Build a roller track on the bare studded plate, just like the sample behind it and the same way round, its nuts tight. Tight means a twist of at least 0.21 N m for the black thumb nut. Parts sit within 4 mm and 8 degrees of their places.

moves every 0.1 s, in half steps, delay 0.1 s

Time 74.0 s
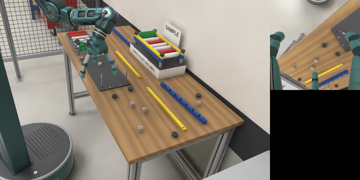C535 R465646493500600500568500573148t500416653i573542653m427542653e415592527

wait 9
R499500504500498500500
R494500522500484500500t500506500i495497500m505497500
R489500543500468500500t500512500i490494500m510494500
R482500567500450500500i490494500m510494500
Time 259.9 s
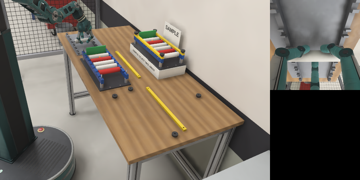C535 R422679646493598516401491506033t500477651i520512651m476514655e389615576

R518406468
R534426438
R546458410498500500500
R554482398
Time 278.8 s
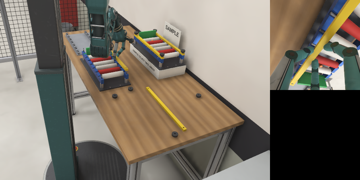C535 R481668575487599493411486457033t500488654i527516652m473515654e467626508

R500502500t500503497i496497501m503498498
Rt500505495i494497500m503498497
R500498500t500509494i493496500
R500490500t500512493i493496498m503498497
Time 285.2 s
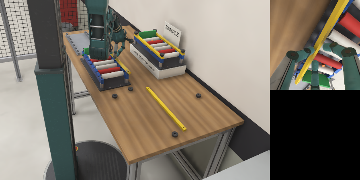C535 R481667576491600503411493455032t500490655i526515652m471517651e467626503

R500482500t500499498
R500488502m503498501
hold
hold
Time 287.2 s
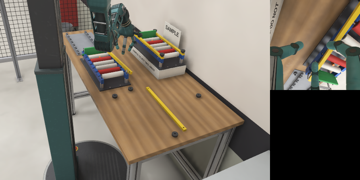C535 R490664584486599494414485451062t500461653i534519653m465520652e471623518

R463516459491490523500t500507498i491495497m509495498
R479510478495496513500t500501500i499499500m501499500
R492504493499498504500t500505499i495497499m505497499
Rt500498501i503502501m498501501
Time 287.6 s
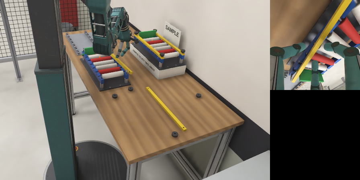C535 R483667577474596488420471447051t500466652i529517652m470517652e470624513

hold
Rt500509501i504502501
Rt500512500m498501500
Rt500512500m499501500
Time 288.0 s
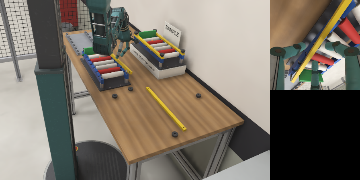C535 R483667577474596487421471447052t500469653i531518652m469518652e470624513

hold
hold
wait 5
R498508498
R496516499
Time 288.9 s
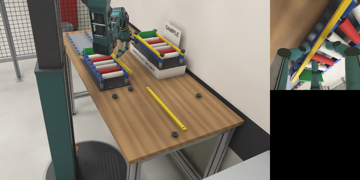C535 R483667577474596487421471447047t500478653i532518653m468518652e470624513

R495522497
R495522497
R495516497
R496510499
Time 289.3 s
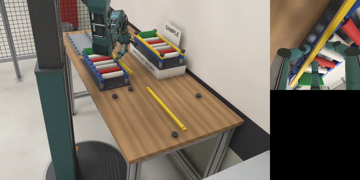C535 R482671576474596487421471447047t500478653i532518653m468518652e470625511

hold
R500502500
hold
hold
Rt500509501i491495500m508495500
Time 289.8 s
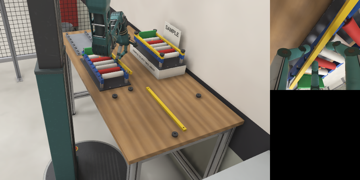C535 R482673576474596487421471447047t500478653i532518653m468518652e470625511

hold
Rt500510500i491495500m508495500
Rt500508499m505497500
hold
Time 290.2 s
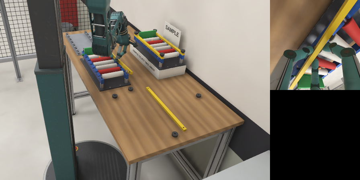C535 R482673576474596487420471447029t500487654i524514653m476514652e470625511

Rt500509497i497498499m504498500
Rt500511496i496497499m505497500
Rt500514494i494497498m507496499
Rt500515492i493496497m508495498
Rt500517490i492495496m509495496
Rt500518489i490494496
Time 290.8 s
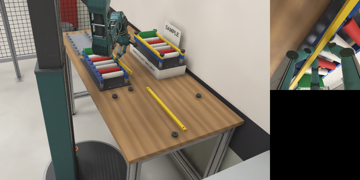C535 R482673576474596488420471447026t500490654i523514653m477513654e470625511

hold
R500498500
R502490500
R504480501
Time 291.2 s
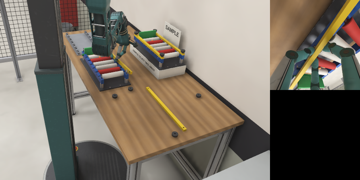C535 R482673576474596487420471447026t500490653i523513653m477513653e470625511

R507466503498500500500
R509458504
R519460510501502496500
R528472514504504491500
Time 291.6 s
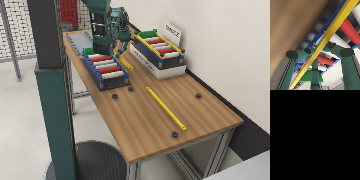C535 R483666577474596487420471447026t500490653i523513653m477513653e470624513

R540492516506508482500
R547516519509510477500
R540544516511512475500
R531564510511512473500
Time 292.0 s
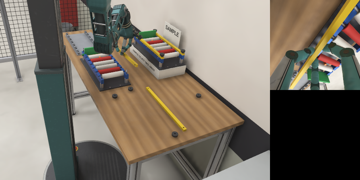C535 R491664580484598493415483450026t500490653i523513653m477513653e471624514

R517574504508508478500
R506572501507506486500
R502560500505504493500
R500544500
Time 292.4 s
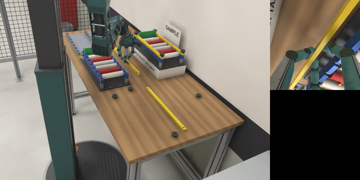C535 R496679582499600499410498456026t500490653i523513653m477513653e469625510

R498522500
hold
hold
hold
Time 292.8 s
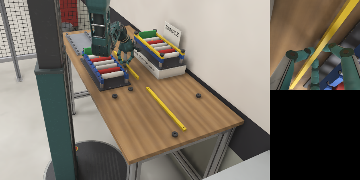C535 R496685582500600500410500456026t500490653i523513653m477513653e469625510

R500510500502500502500
R500520500
R502518498
R500512500
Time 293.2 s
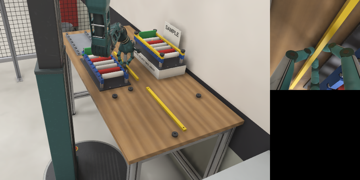C535 R496687582499600501410500456026t500490653i523513653m477513653e469625509

R500508500
hold
R500502500t500502499i498499500m502499499
Rt500503499i497498500m503498499
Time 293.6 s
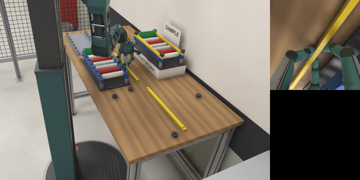C535 R496689582499600501410500456025t500490653i523513653m477513653e469625509

Rt500505498i496498499m504498498
Rt500507497i495497498m505497497
Rt500496499i507504500m496503499
Rt500493498i507504499m493504499
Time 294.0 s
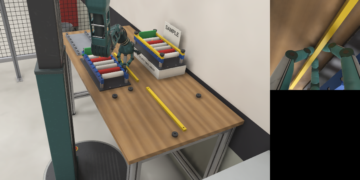C535 R496689582499600501410500456026t500489653i523513653m477513653e469625509

Rt500493498i507504499m492505500
Rt500493498i509505500m491505501
Rt500488501i511506501m497502501
Rt500491502i513507502m500500502
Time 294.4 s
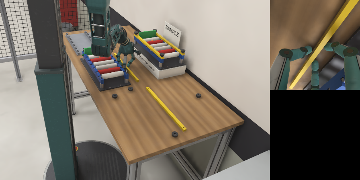C535 R496689582499600501410500456042t500482651i529517652m469518652e469625509

Rt500495502m502499502
Ri503502502m504498502
Ri496498502m505497501
Ri493496502m506497500
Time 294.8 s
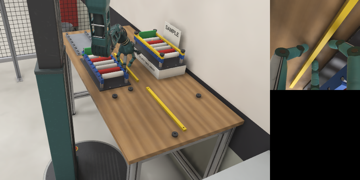C535 R496688582499600501410500456055t500474653i539523653m469518654e469625509

Rm506497498
Rm502499497
Rm498501499
Rm496503500
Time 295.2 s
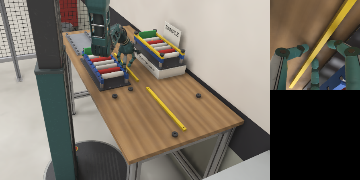C535 R496688582499600500410499456048t500474653i537521655m475514653e469625510

R501498504
R501488504
R505478503m498501500
R511472504500500498500t500501500m498501500
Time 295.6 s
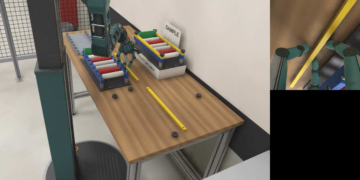C535 R496687582499600500410499456049t500474653i533519655m471517653e469625509

R535476519t500502500m498501500
R554482531m498501500
R542492524
hold
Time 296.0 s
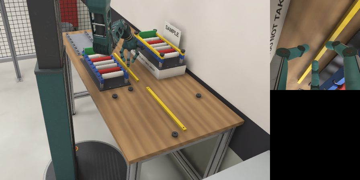C535 R503682586500600500410500456049t500476653i532519655m469518653e471624514

hold
R498498498
hold
hold
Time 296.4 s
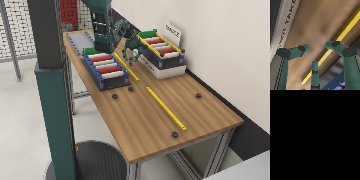C535 R505682587500600500410500456049t500476653i532519655m468518653e472624516

Rt500489500i512507500m487507501
Ri515509501m485508501
Rt500491499i515509501m485508501
Ri515509499m485509499
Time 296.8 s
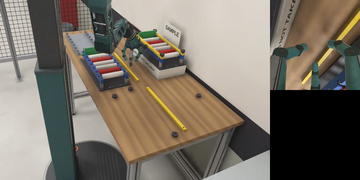C535 R505682587500600500410500456066t500468653i540523656m460523654e472624516

Ri515509498m487508499
Ri515509497m489506499
Ri511506498m493504500
Ri508505499m495503500
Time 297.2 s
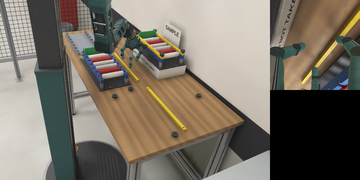C535 R505682587500600500410500456094t500465652i558533655m444532653e472624516

Ri505503499m495503500
Ri505503499m495503500
Ri505503499m496503500
Rm496502500
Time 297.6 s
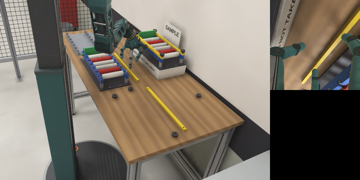C535 R505682587500600500410500456105t500465652i566538653m438536654e472624515

R500502500i504502500m496502500
R502514498i504502500m496502500
R503524495m496502500
R503524495m495503499
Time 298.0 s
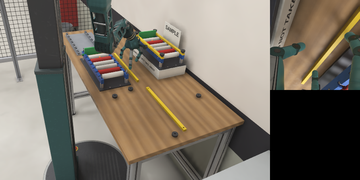C535 R505683587500600500410500456113t500465652i572542653m433539654e472624515

R500518498m495503499
R495514497m495503499
R493512497i499499499
R493510495i500500499m496502499
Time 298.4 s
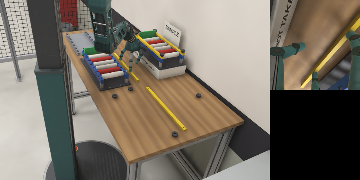C535 R505686587500600501410500456119t500465652i574543652m428542653e472624515

R493510495t500501500
R493510495i499499500m499501499
R490508494i498499501m500500499
hold
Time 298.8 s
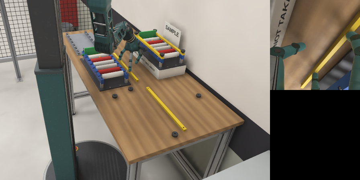C535 R505686586499600500410499456120t500466652i574542651m426543652e472624515

R493508495
R493508495i499499502m503498502
R493508495i497498503m504498503
R492508493i495497504m505497504
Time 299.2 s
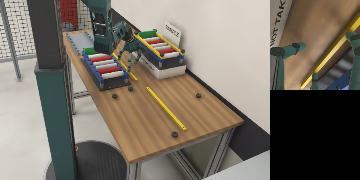C535 R503686586499600500410499456120t500466652i574542652m426543651e471624514

R490508494m506497503
R490510494m506497503
R492512493i496498501m505497502
R492512491
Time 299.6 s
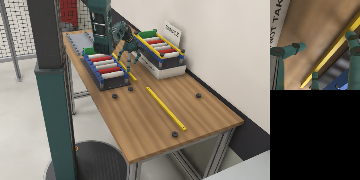C535 R502685585499600500410499456118t500466652i573542653m427542653e471624514

R490512492
R490514494
R490514492
R488510490
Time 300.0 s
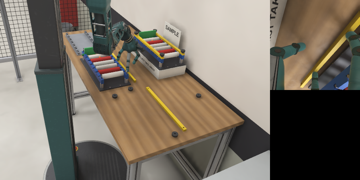C535 R501686585499600501410499456118t500466652i574543653m428542654e471624513

R485504489i499499500m498501498
R490492492m495503496
R495480495i499500499m495503496
R498480498m498501498
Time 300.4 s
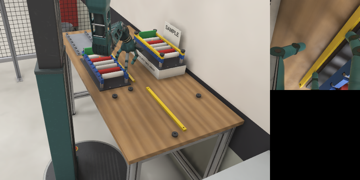C535 R499685583499600500410499456118t500466652i573542653m427542652e470625511

Ri501500500m502499501
Rm503498502
hold
hold
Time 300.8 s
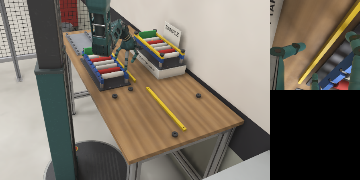C535 R499682583500600500410500456120t500466652i573542652m425543651e470625511

R510500508
R519498514
R521502514m501500501
R516510509
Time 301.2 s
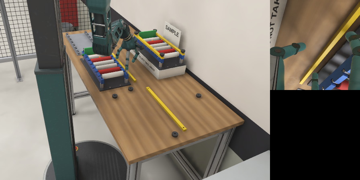C535 R501682585500600500410500456119t500466652i573542653m426542652e470625512

R509514504
R504514501
R500512500
R500512500
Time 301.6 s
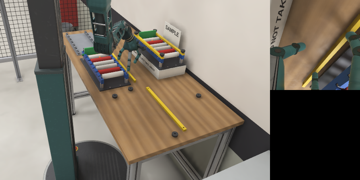C535 R503685586500600500410500456119t500466652i573542653m427542653e471624514

hold
R502506502
R505506503i498499501
R507506503m501499500
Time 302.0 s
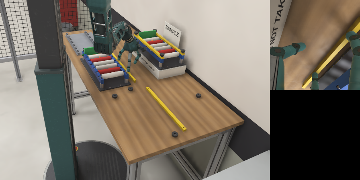C535 R503686586499600500410500456119t500466652i574543652m427542652e471624515

R507506503i497498501
R509508502i495497501
R509508502m503498501
R509506502
